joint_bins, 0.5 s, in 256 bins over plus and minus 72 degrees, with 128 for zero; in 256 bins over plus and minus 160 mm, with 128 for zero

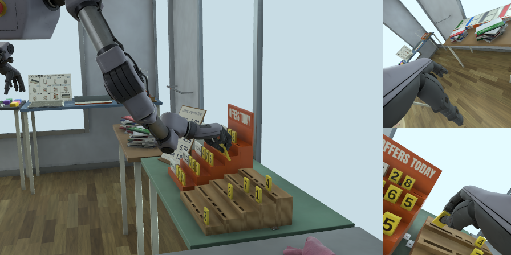R joints -28 33 77 -63 -48 134, 305 -617 182, 35 -45 -82, 33 -76 56, 1, tips 14 40 124, 21 56 125, 5 56 125, -12 42 56, -28 39 51. L joints 24 24 90 24 -77 0, 592 425 346, 0 0 -100, -100 0 0, 96, tips 15 12 123, 26 -105 124, 5 -106 125, -16 -106 122, -40 -102 103. Torso joints 715. Base. Camera -1168 -868 547, 95 24 -19, 24 -97 -2

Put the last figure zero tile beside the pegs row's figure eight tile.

155 126 111 118 130 126 0 128 128 128 128 128 128 128 128 128 128 128 128 128 128 128 128 128 128 128 128 128 255 128 128 128 128 128 128 128 128 128 128 128 128 128 128 128 128 128 128 128
